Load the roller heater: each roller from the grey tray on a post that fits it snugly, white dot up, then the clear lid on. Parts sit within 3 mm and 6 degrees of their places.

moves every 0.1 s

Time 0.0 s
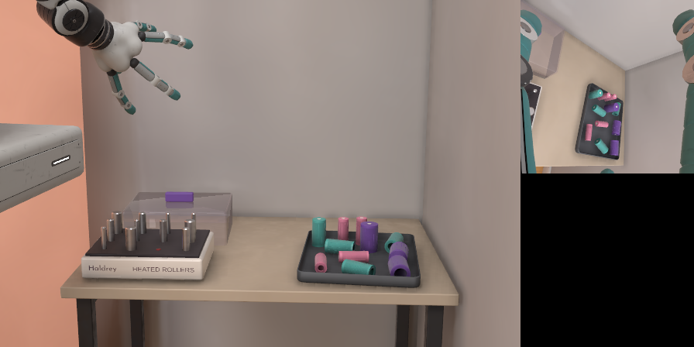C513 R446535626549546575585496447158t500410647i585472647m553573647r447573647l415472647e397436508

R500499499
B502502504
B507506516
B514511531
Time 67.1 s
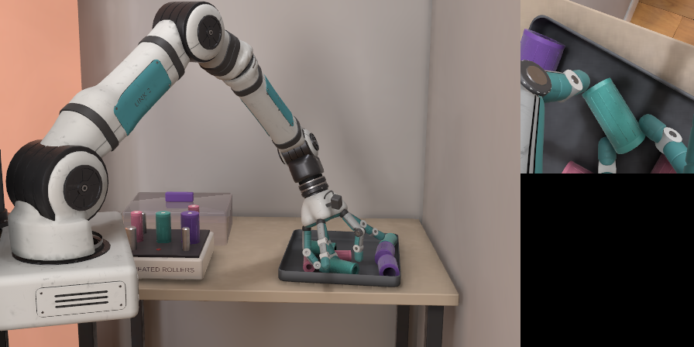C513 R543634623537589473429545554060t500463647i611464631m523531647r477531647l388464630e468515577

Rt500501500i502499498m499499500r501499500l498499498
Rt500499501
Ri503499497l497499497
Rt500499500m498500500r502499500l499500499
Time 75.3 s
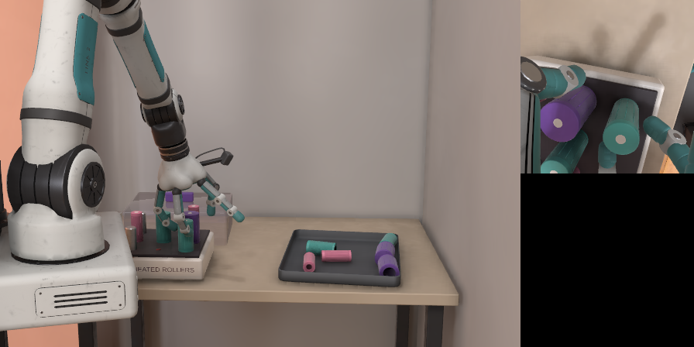C513 R465613630521596520427529438071t500457647i612463630m525535647r474535647l395466636e430483546

R500475499
R500469498
R501469499500501500500
R511476503500505500500
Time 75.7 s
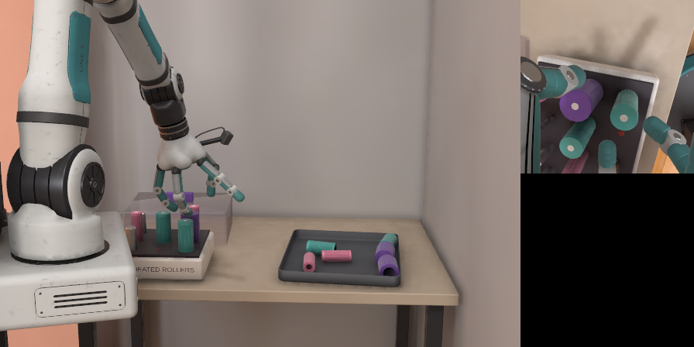C513 R465601630521596520427529439071t500457647i613463629m525535647r475535647l395466636e428481538

R523485508500511499500t500498500m501501500r499501500
R538497514498518499500
R550508519497523499500
R556515521497525498500
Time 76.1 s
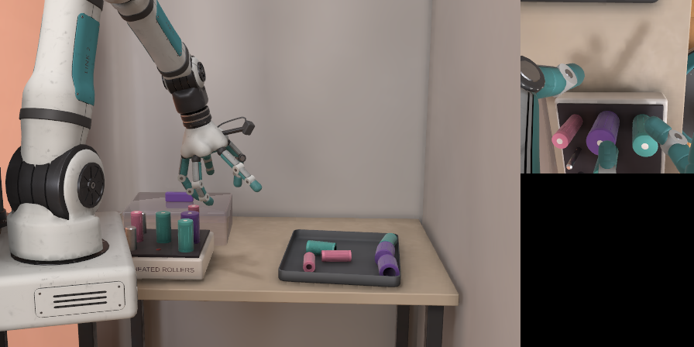C513 R481599635526596512414529458073t500455647i613463629m526536647r474536647l395466636e433484548

R556517521498525496500
R555518520499524495500
R554520519500523495500
R554521519501523494500
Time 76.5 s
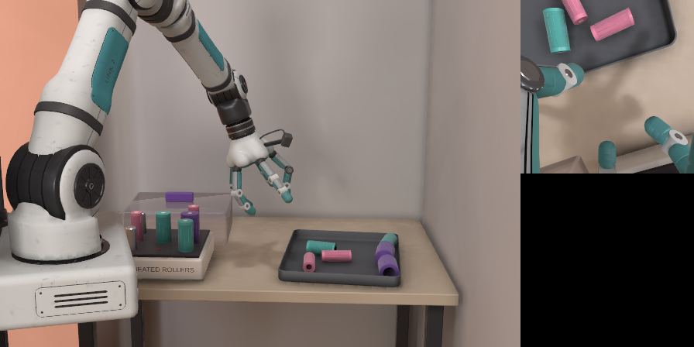C513 R503607643532595499406532487073t500455647i613463629m526536647r474536647l395466636e446495567

R553522520501522493500
R551524520502521492500
R547525518503520492500
R536524513502515493500
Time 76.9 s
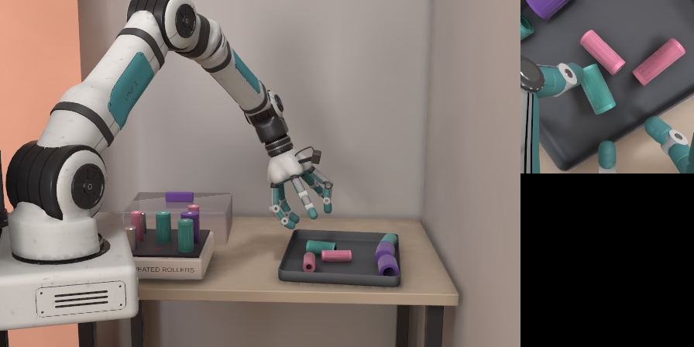C513 R528619652539591488412541522073t500455647i613463629m526536647r474536647l395466636e458513582

R525520509501510495500
R512511504501505497500
R503503501501501498500
hold
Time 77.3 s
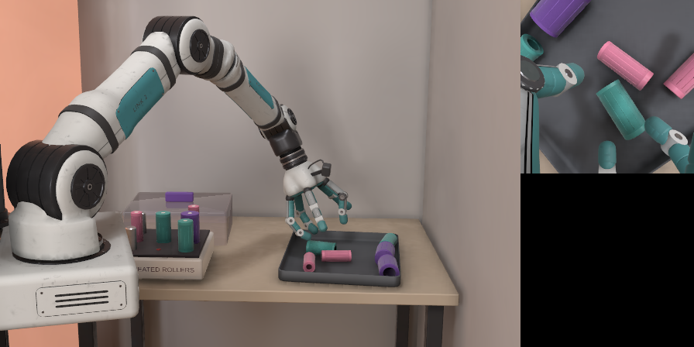C513 R536625655542589484416545531073t500455647i613463629m526536647r474536647l395466636e462521586

hold
hold
hold
hold
R498498498
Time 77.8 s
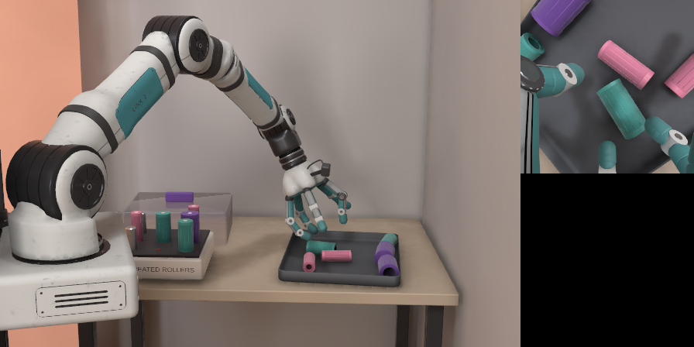C513 R535625655543589485416545531073t500455647i613463629m526536647r474536647l395466636e462521586

hold
hold
hold
R499507500
R499514500
